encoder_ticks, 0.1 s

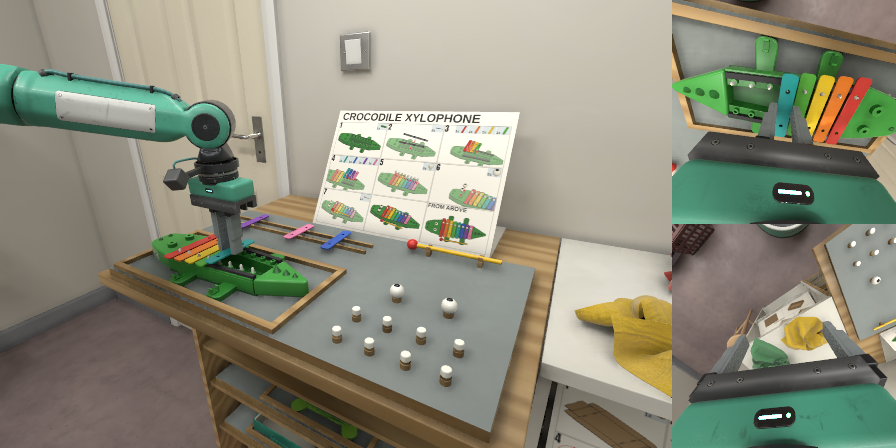R joints 101 37 -86 100 -79 99 -110, 577 -153 281, 0 0 -100, 10 100 0, 110. L joints 86 86 -99 119 83 -78 50, 435 470 72, 1 0 -100, -29 96 0, 21. Torso joints 642. Base. Camera 197 -109 336, 60 71 -36, 76 -65 -4
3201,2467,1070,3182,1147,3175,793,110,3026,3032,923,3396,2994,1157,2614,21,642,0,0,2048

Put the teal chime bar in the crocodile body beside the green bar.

3201,2467,1070,3182,1147,3175,793,110,3021,3030,921,3394,2990,1164,2615,0,643,0,0,2048
